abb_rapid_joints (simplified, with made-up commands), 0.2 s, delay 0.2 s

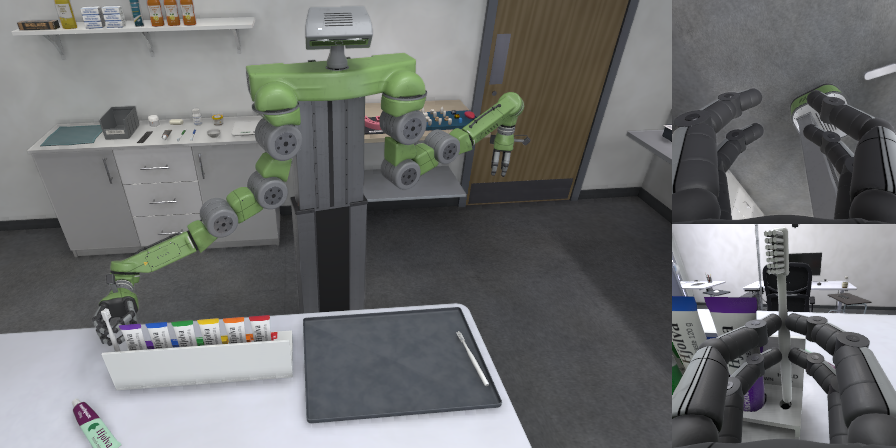R joints 76 18 42 19 119 -90 16, 454 -693 153, 100 -1 0, -1 -100 0, 2, tips 18 -9 146, 18 9 146, -18 11 146, -18 -10 146. L joints 102 1 94 20 65 -154 112, -16 647 188, 0 0 -100, 86 -51 0, 40, tips 18 28 147, 18 -28 147, -18 -28 146, -18 28 147. Torso joints 774. Base. Camera 1390 -365 1005, -81 21 -55, 26 97 -1
T_ROB_R: MoveAbsJ [76.0,17.7,42.1,19.4,119.2,-90.1,15.7], v10, fine, tool0;
T_ROB_R: g_MoveTo 2.1;
T_ROB_R: Set_thumb [18.5,-9.0,146.0];
T_ROB_R: Set_index [18.4,9.1,145.9];
T_ROB_R: Set_middle [-18.4,11.1,146.2];
T_ROB_R: Set_ring [-18.4,-9.7,146.5];
T_ROB_L: MoveAbsJ [102.1,1.3,93.9,19.7,65.0,-153.5,112.3], v10, fine, tool0;
T_ROB_L: g_MoveTo 39.7;
T_ROB_L: Set_thumb [18.2,27.9,146.5];
T_ROB_L: Set_index [18.4,-27.8,146.7];
T_ROB_L: Set_middle [-18.4,-28.0,146.4];
T_ROB_L: Set_ring [-18.4,28.0,146.5];
Set_torso [774.4];
Set_base [0.0,0.0,0.0];

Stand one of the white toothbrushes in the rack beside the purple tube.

T_ROB_R: MoveAbsJ [75.8,18.1,41.1,19.0,120.1,-90.0,15.2], v20, fine, tool0;
T_ROB_R: g_MoveTo 0.0;
T_ROB_R: Set_thumb [18.4,1.5,141.1];
T_ROB_R: Set_index [18.4,-6.8,138.3];
T_ROB_R: Set_middle [-18.4,-6.2,138.1];
T_ROB_R: Set_ring [-18.4,7.8,138.0];
T_ROB_L: g_MoveTo 40.0;
T_ROB_L: Set_thumb [17.9,28.2,146.4];
T_ROB_L: Set_index [18.4,-27.7,146.6];
T_ROB_L: Set_middle [-18.4,-27.8,146.3];
T_ROB_L: Set_ring [-18.4,27.9,146.5];
Set_base [-0.1,-0.2,0.0];
